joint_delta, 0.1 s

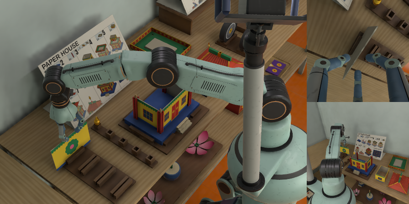R joints -38 58 40 -4 77 -142, 516 420 150, -4 0 -100, -100 0 4, 42, tips 0 -29 147, 25 14 146, -25 15 146. Torso joints 251. Base. Camera -365 1042 1394, 43 -54 -72, -78 -62 0

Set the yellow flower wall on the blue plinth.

R502505502505492497493t500506500i496498500m504498500 B500500500
